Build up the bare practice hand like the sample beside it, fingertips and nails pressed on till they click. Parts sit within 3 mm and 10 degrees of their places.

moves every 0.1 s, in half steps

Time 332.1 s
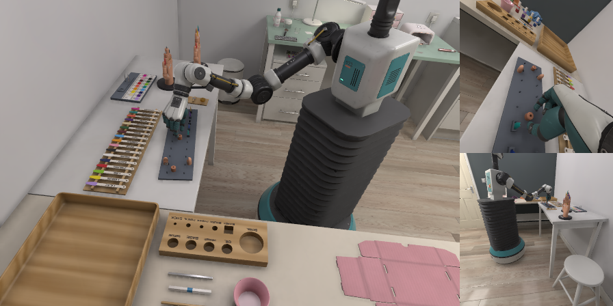C542 R463674470500600500468500405015t515525624i515568625m506543574r490540566l478539560e541647516

R503518500t500506500i500496500
R503510500
R503504500t500505500i500496500
Rt500505500i500496500
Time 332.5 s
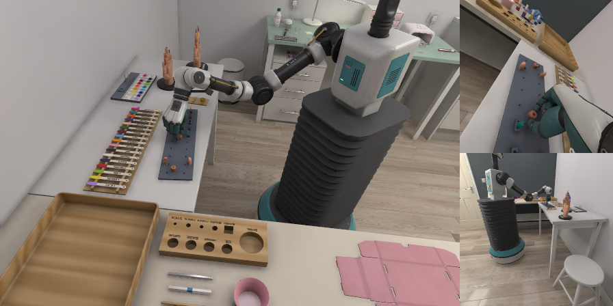C542 R463677470500600500468500405008t515531625i515565625m506543574r490540566l478539560e542647516

Rt500504500i500496500
Rt500505500i500495500
Rt500502499i500498499
R503494500t501506498i501494498m500500499r500500499l501500499
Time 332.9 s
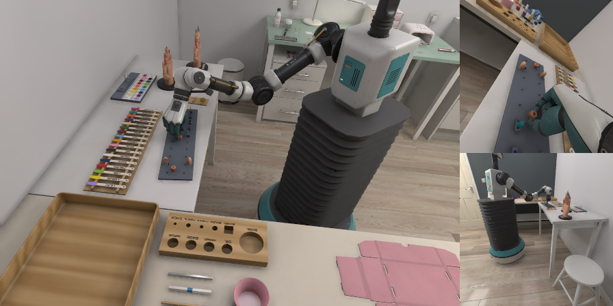C542 R463677470500600500468500405005t515533625i515562626m506543574r490540566l478539560e542648516

R502480507500502500500t501510497i502490497m500500497r500500497l501500497
R499464517500506500500t501512496i502489497
R494446541500514500500m500500497r500500497l501501497
R486436563500520500500m500500497r500500497l501501497
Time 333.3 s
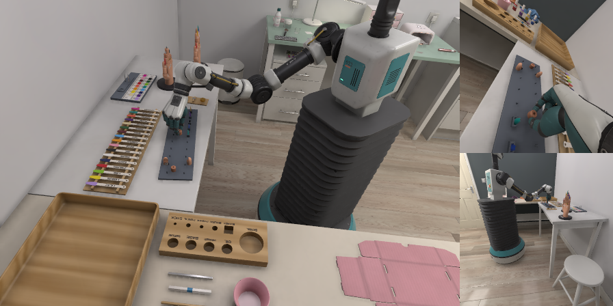C542 R462671474500600500464500407003t515535624i516561625m506543571r490540563l479539556e541647519

R483432581500526500500m500500497r500500497
R484432586500530500500m500500497r500500497l500500498
R484436589500532500500
R481438589500532500500i501489496m500500497r500501497l500500498
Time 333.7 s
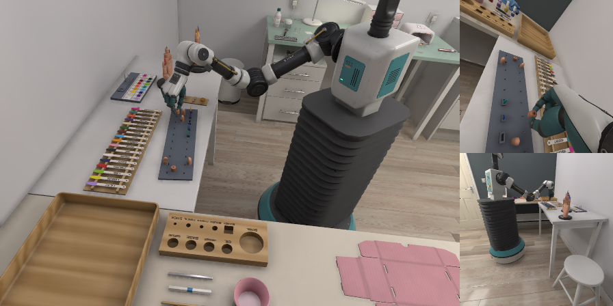C542 R458658492500600500446500416003t515535624i516561625m506543568r490540560l479540554e538645531

R482440592501536498500
R482440592500538500500m500500497l500501498
R482442592502538501500
R483446591502536501500t502511497m500501498r500501499l500501499
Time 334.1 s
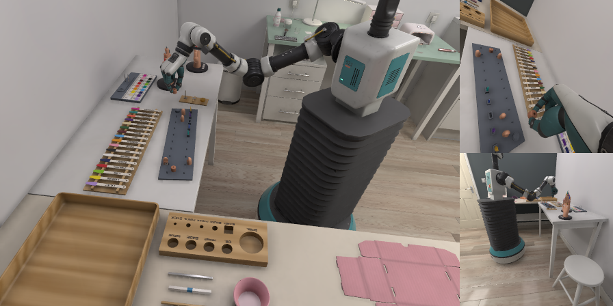C542 R454647511500600500426500433003t515534624i515561625m506544565r490541557l479541551e536641544

R482446588500536500500
R483448591500538500500
R482450592500538500500m500501499r499501499l500501500
R480450594500538500500
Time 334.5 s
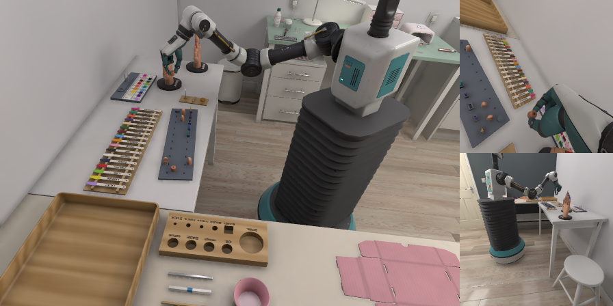C542 R450637529500600500411500454004t515534624i515561625m506545563r490542557l478541551e534634555

R482452595500538500500
R481454596503538500500
R481456596503536500500
R481456599502534501500
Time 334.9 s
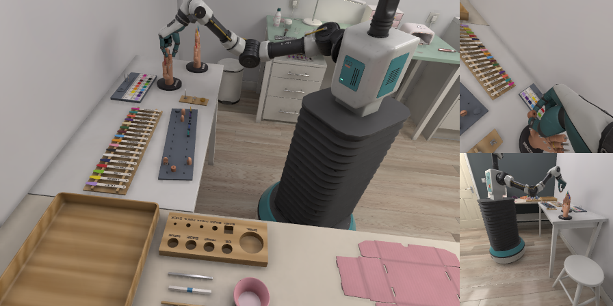C542 R446629547501600500403501476004t515534624i515561625m507545563r490542556l478542551e533626560

R481462602502532501500
R481468602502530501500
R480478601500528500500
R482490595500524500500
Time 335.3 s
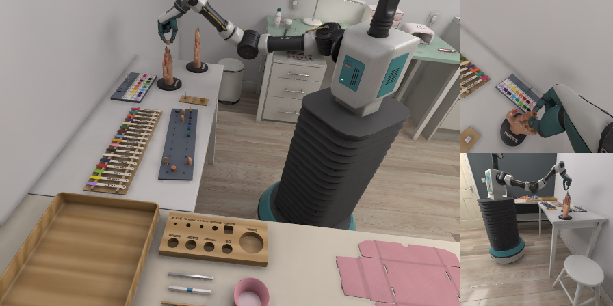C542 R440622571501600499400501501004t515534624i515561625m507545563r490542556l478542551e530618563

R487510576502516501500
R491528554
R497536530502502501500
R501530511
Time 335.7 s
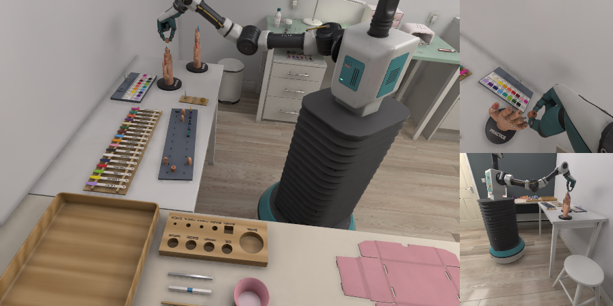C542 R438627583501600500400501509004t515534624i515561625m507545563r490542556l478542551e531615565

R504518501
R504506498
hold
hold
hold
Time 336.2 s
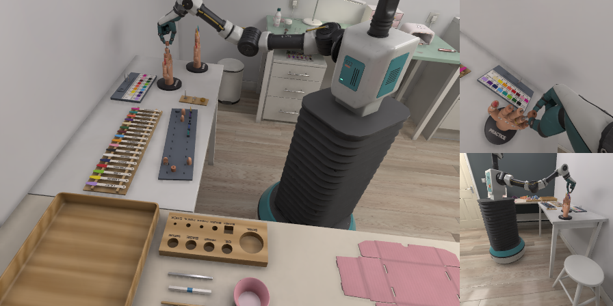C542 R437630583500600500400500509004t515534624i515561625m507545563r490542556l478542551e532617566

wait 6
R507496498
hold
hold
hold
hold
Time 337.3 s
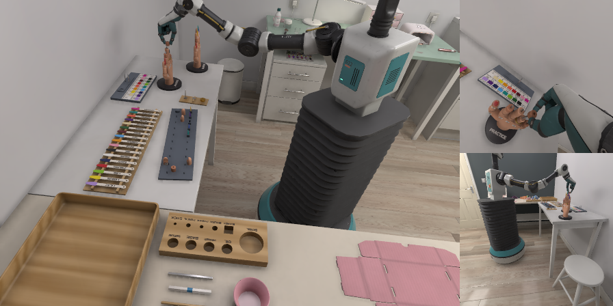C542 R438630583500600500400501509004t515534624i515561625m507545563r490542556l478542551e532617567

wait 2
R506498499
R507500498502500504500
R505504496
R506508499
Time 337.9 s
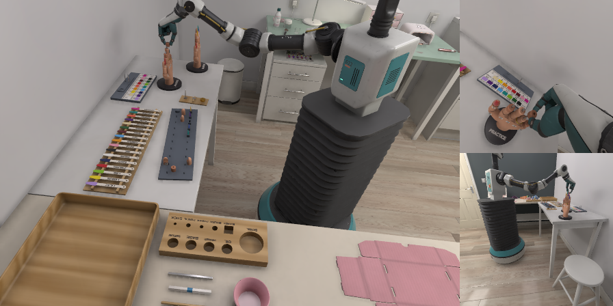C542 R438631583499600501400499509004t515534624i515561625m507545563r490542556l478542551e533619569

R506508499
R504508498
R504508498
R504508498
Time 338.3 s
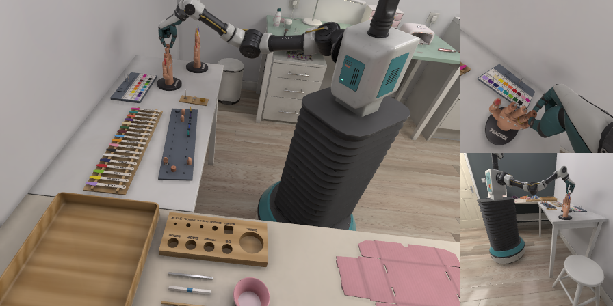C542 R438634583499600501400499509004t515534624i515561625m507545563r490542556l478542551e534620570

R504502501
hold
hold
hold
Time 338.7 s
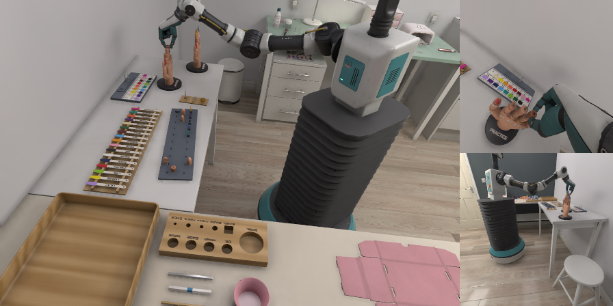C542 R438635583499600501400499509004t515534624i515561625m507545563r490542556l478542551e535620570

R504504498
R504514498
R506518499
R504516501t500509498i501492498r500501500
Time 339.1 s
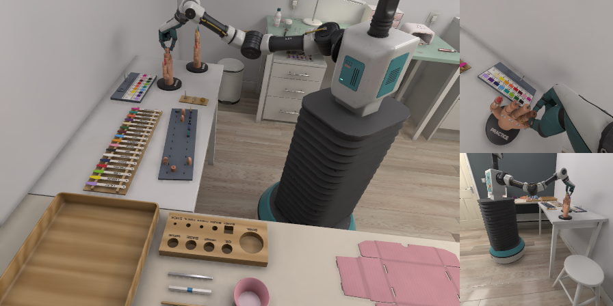C542 R438637583499600501400499509004t515534624i515561625m507545563r490542556l478542551e536622571

R504510501t500503499i500497499
R504504498t500499500i500501500r500499500
R504498498t500497500i500503500r500499500
Rt500495500i500504500
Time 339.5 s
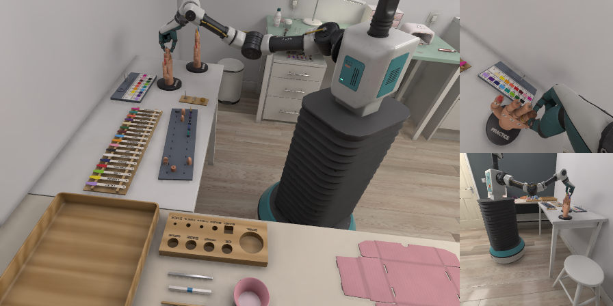C542 R438639583499600501400499509007t515533624i515563625m507545563r490542556l478542551e536623571

hold
Rt500496500i500501500m500500502r500499502l500499501
R504494498m500499506r500499506l501498505
R504478498i500501500l500499503
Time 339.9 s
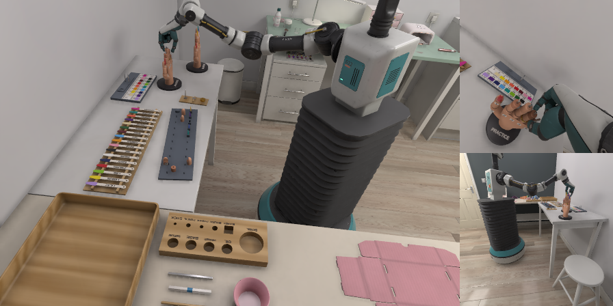C542 R438639583499600501400499509013t515528624i515566625m507544567r490540560l478540554e536623571

R504460495t500498500i500502500m500499507l501499505
R502446481499496502500m500501504r500500502l501499504
R499442462500492500500m500500502r500500502
R496450434500488500500m500500502r500500502l500500502
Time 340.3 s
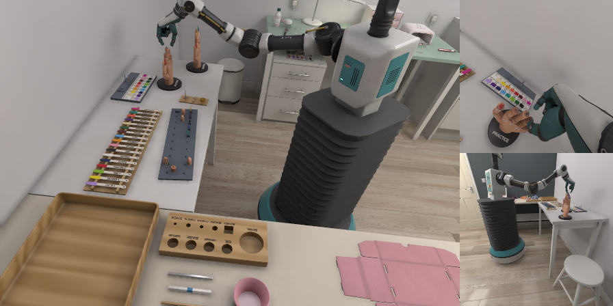C542 R437629578499600500400499505015t515526624i515568625m507544571r490540564l479539558e533619567

R496464408500486500500m500499503r500500502l500500501
R497480394500484500500m500500502r500500502
R498488392500482500500m500500501
R501496392500480500500
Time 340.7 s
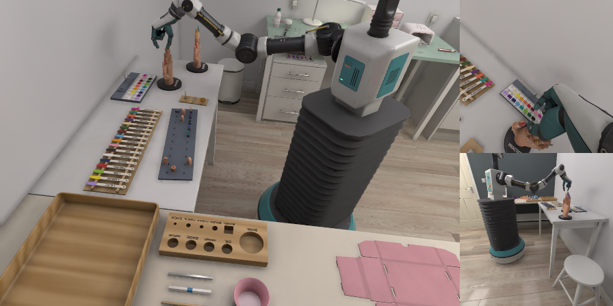C542 R436626557499600500400499493015t515526624i515568625m507544574r490540566l479539559e528620555

R502502393500480500500
R505506392500478500500
R505508392500478500500
R507512394500478500500
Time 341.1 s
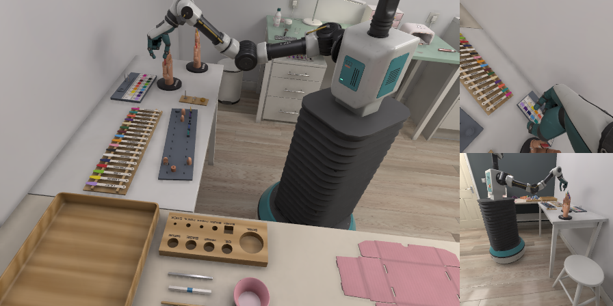C542 R436628535499600500402499478015t515526624i515568625m507544574r490540566l479539559e527623543

R508516392500476500500
R511516395500476500500
R514518394500476500500
R515520393500476500500
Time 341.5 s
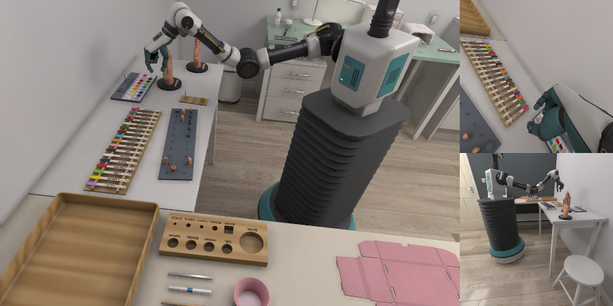C542 R438632513499600500408499462015t515526624i515568625m507544574r490540566l479539559e527626531

R515520395500476500500
R517522397498476499500
R520524396498476499500
R521524398500476500500
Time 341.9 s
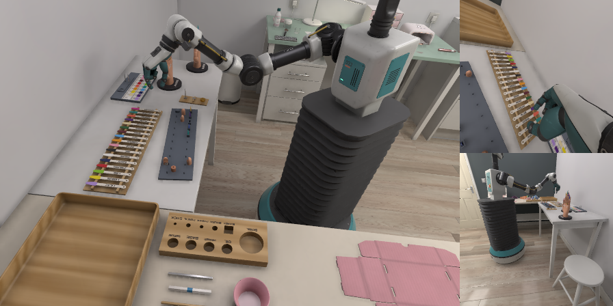C542 R441638491500600500415500447015t515526624i515568625m507544574r490540566l479539559e529627519

R524526397500476500500
R525526400500478500500
R527530400500478500500
R527530400499478502500
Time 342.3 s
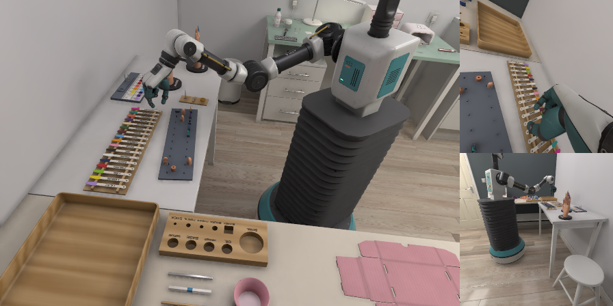C542 R445644471500600500425500434015t515526624i515568625m507544574r490540566l479539559e532627507

R531532402500478500500
R532532403500480500500
R535534403500480500500
R538536405500482500500
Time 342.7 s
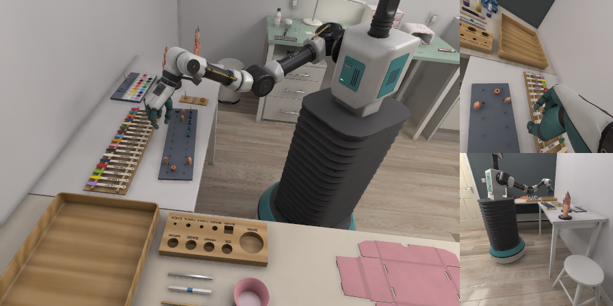C542 R451652451500600501436500423015t515526624i515568625m507544574r490540566l479539559e536627497

R538538408500484500500
R540540412500486500500
R541542418499486502500
R537540433
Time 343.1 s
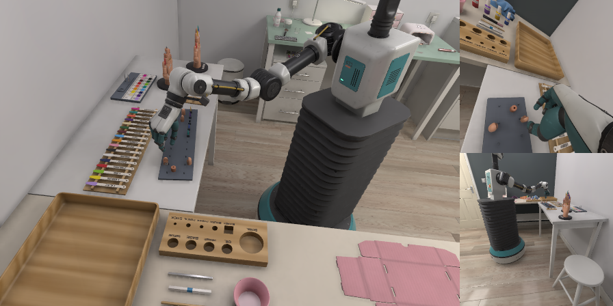C542 R459661433500600500444500417015t515526624i515568625m507544574r490540566l479539559e541625488

R531536448500496500500
R521530466
R515524481
R508516493
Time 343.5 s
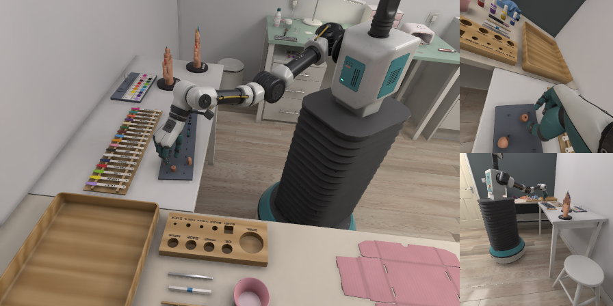C542 R463668427500600501445501417015t515526624i515568625m507544574r490540566l479539559e544626484

hold
R503498500
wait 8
R503496502
hold
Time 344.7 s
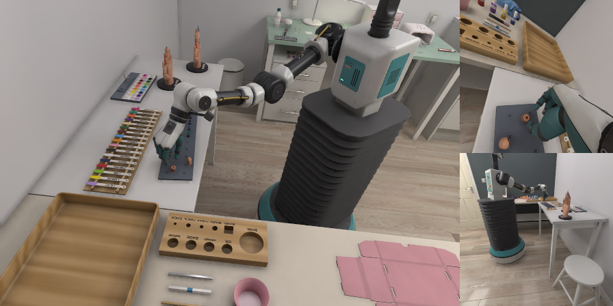C542 R462669427500600501445501417015t515526624i515568625m507544574r490540566l479539559e544626484

hold
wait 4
R504506501
R506516499499500502500
R506526499
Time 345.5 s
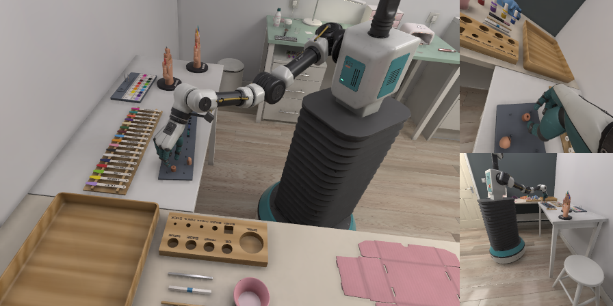C542 R463671427500600500444500417015t515526624i515568625m507544574r490540566l479539559e545627484

R506526499
R504524501
R504518501500498500500t500505500i500496500
R503510500
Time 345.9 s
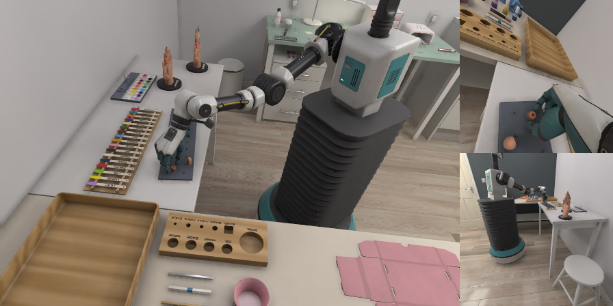C542 R463676427500600500445500417015t515526624i515568625m507544574r490540566l479539559e545628485

R503504500t500505500i500496500
Rt500504500i500496500
Rt500504500i500496500
R504496501t500504500i500495500
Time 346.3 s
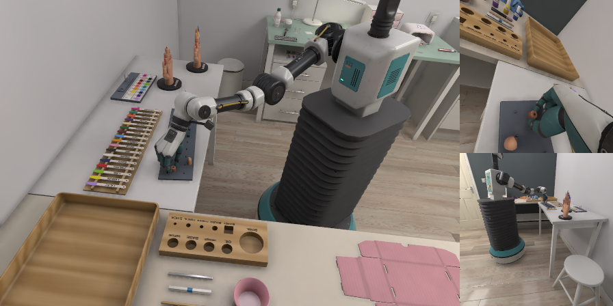C542 R463677427500600500445500416006t515533624i515562625m507544574r490540566l479539559e545628485

Rt500501500i500499500
Rt501505498i501495498r500500499
R503494502t501509497i502491497m500500497r500500497l500500497
R503482510500502500500t501511496i502489496l501500497
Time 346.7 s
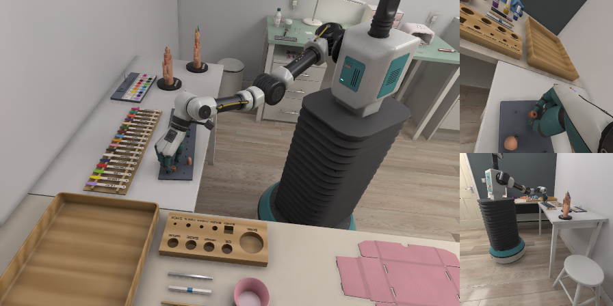C542 R463677427500600500445500416004t515534624i516561625m507544573r490540565l479539559e545628485

R501468521500504500500m500500497r500500497
R496456548500510500500m500500497r500500497l501501498
R491448574500514500500i501490497m500500497l500500498
R489448593500516500500m500500497r500500497l500500498
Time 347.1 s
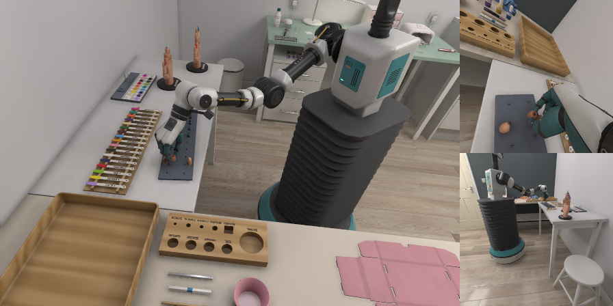C542 R461670436500600500440500420003t515534624i516560625m507544569r490540561l479540555e546635489

R488448597500518500500m500500497l500500498
R488450600500520500500m500500497r500501497l500501498
R487452601501520498500
R486454603501522498500m500500497r500501498l500501498
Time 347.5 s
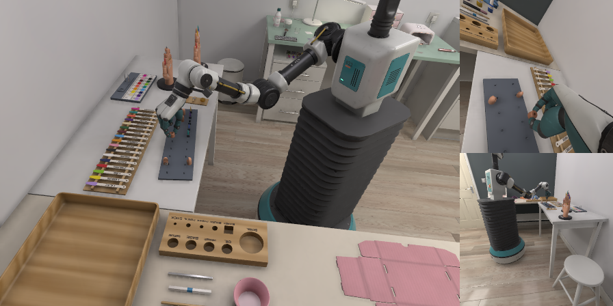C542 R458660456500600499430499429003t515534624i516561625m507544565r490541558l479540553e544641500

R486454603500524500500
R487456604500524500500
R487458604501526498500m500501499r500501499l500501499
R487458604501526498500
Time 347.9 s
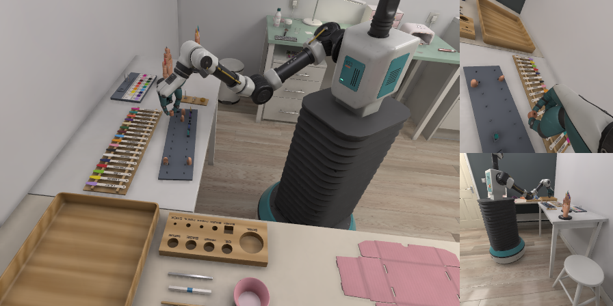C542 R455652478500600499419499442004t515534624i516561625m507544563r490541557l478541551e540643512

R487460604500526500500
R486460606500526500500
R486458606500528500500
R487460604501528498500
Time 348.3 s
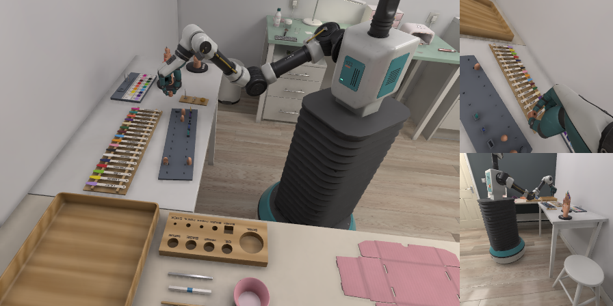C542 R452644499500600499409500459004t515534624i516561625m507545563r490542556l478542551e536642527

R486462606503526500500
R486462606503526500500
R486462606500526500500
R487464604500526500500
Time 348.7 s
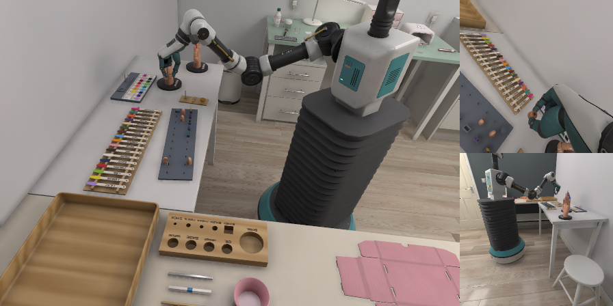C542 R449637521500600500403500476004t515534624i516561625m507545563r490542556l478542551e533637541

R486466606500526500500
R486466606502526501500
R486466606502524501500
R488468607502522501500
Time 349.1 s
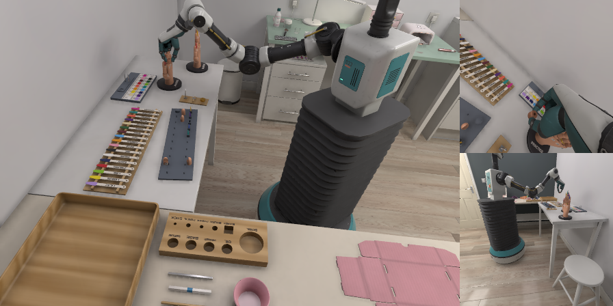C542 R445631543500600500400500494004t515534624i516561625m507545563r490542556l478542551e532631554

R486468609500522500500
R488472607500522500500
R488474607502520501500
R486480609502518501500
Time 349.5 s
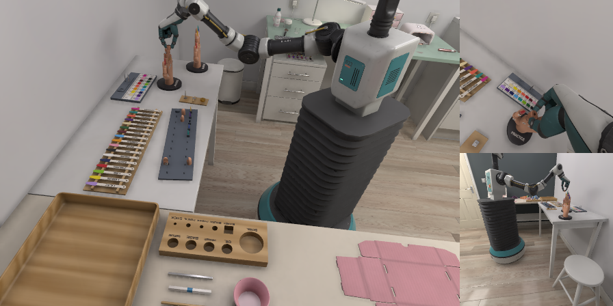C542 R442626566501600500400501509004t515534624i516561625m507545563r490542556l478542551e532623562

R486484606502516501500
R489494595502510501500
R494506576502506501500
R496522550
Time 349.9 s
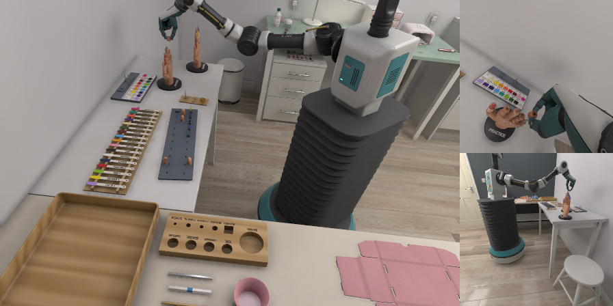C542 R439625586500600500402500517004t515534624i516561625m507545563r490542556l478542551e531615566

R499534524
R502538507
R504532501
R506518499
